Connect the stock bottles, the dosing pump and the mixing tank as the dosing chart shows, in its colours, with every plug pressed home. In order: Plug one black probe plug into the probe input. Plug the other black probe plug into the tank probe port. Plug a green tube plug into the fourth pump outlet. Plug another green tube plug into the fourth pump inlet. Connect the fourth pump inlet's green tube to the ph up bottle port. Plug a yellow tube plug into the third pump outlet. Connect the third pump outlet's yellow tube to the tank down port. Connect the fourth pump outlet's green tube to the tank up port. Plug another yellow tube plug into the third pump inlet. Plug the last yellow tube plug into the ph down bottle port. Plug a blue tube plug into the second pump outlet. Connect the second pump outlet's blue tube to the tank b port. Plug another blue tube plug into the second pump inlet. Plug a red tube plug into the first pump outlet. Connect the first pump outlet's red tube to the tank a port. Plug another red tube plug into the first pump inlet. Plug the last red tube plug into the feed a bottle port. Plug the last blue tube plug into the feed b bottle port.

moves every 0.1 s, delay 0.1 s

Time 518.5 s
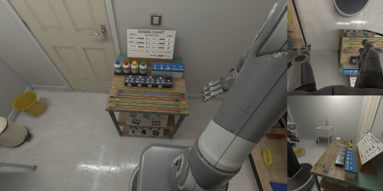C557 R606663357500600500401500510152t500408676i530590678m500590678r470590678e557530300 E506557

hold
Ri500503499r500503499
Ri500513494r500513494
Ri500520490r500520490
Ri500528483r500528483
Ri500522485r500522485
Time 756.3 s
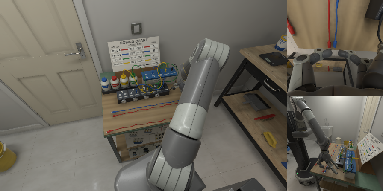C550 R577709425515599504478500598015t500480658i530624657m500518660r470623659e554571354 E472550

hold
hold
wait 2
R497501499
R494503498499501500500
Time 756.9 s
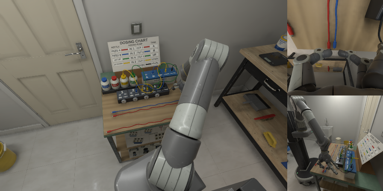C550 R577710425515599504479499598015t500480658i530624657m500518660r470623659e554571354 E472550

R490509498
R487514497
R487517497500501500500
R490516497
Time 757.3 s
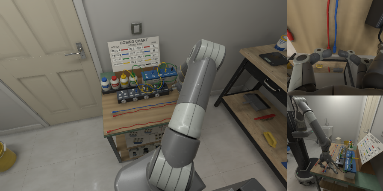C550 R573713424515599503480500598015t500480658i530625657m500518660r470623659e552572356 E472550

R494514499
R499511500i500500501
R506506501e506506501
R511502501e509505499
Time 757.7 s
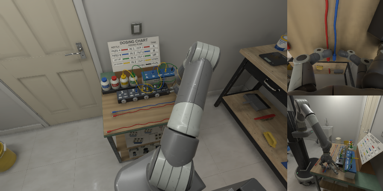C550 R570719423515599503481500598015t500480658i530626655m500518660r470623659e551575358 E472550

R512500502i500498502e507504499
R510500502i500498502e505504500
R505501501e502502501
R499502499e499501501
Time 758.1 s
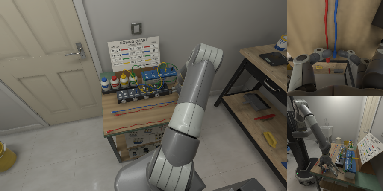C550 R575720424515599503480500598015t500480658i530625656m500518660r470623659e554577358 E472550

R495502499e497500501
R493502499t500504500m500496500e496500502
R494502499i500499500m500495500e497501502
Rt500504500m500495500e498501501
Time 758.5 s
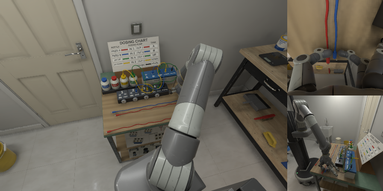C550 R574720424515599503480500598013t500480657i530625657m500517660r470623659e553577358 E472550

R498502500t500504500m500495500
R497502500i500501499m500495500
Rt500504500m500495500
Rt500504500m500495500
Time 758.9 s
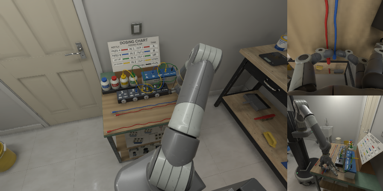C550 R573720424515599503481499598004t500484658i530623659m500511660r470623659e553577358 E472550

R499502500t500502499m500495498r500501499
Rt500508495i500498502m500486492r500498501
Rt500514491i500494505m500478485r500495504
Rt500516490i500491508m500476483r500492506
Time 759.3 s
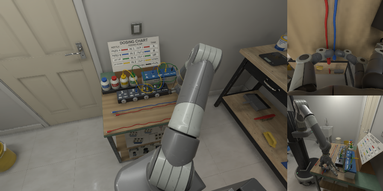C550 R573720424515599503481499598000t500486658i530623658m500508660r470620661e553577358 E472550

Rr500493505
Rr500496503
Rt500516490i500489509r500499501
Ri500488509m500476482
